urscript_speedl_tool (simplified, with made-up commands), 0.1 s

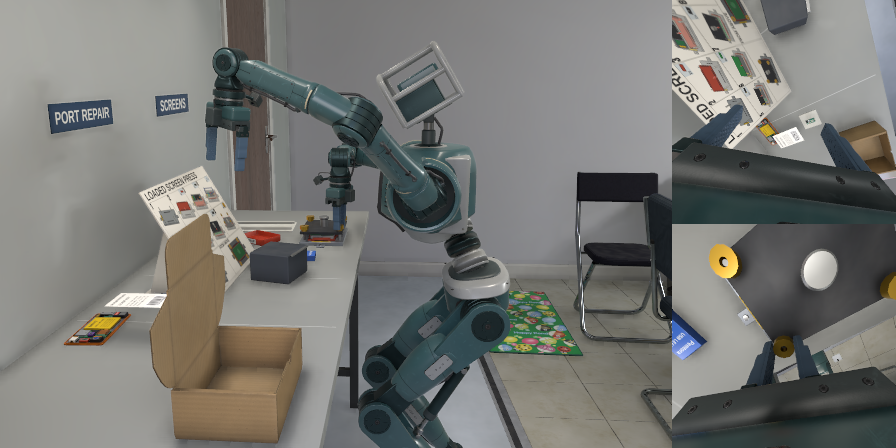R 5 443 1843, -2 100 -1, 41 2 91, 27. L -247 172 1343, -12 99 3, 65 10 -75, 110. Base. Camera 504, 0 23 97, 100 1 0

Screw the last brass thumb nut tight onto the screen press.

right: speedl(in_tool([0.000, 0.000, 0.000, 0.03, -0.01, 0.64]), a=5)
right: rq_move(216)
left: speedl(in_tool([0.000, 0.000, 0.000, 0.00, 0.00, 0.00]), a=5)
left: rq_move(0)
set_base([0.000, 0.000, 0.00])
